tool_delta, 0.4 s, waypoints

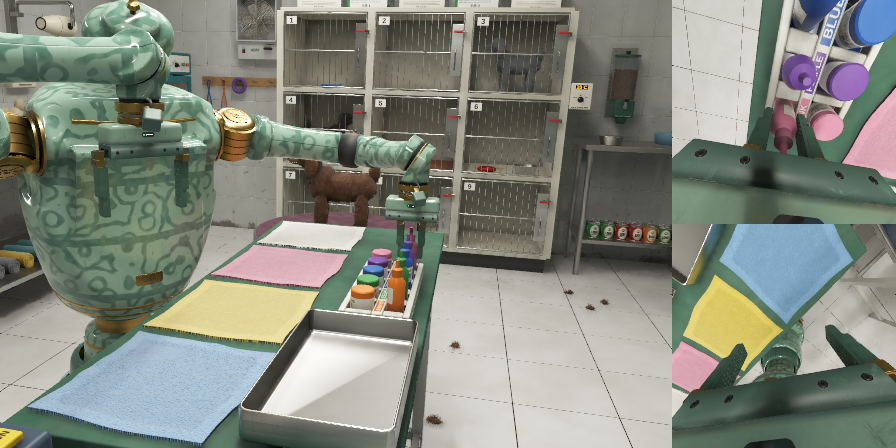R -286 193 880, 0 100 0, -75 0 -66, 110. L 173 366 1246, 0 100 -2, -98 1 22, 31. Base. Camera 430, 1 24 97, 100 -3 0

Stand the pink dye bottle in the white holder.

R500500500500500500500 L500500499500500500512 B500500500
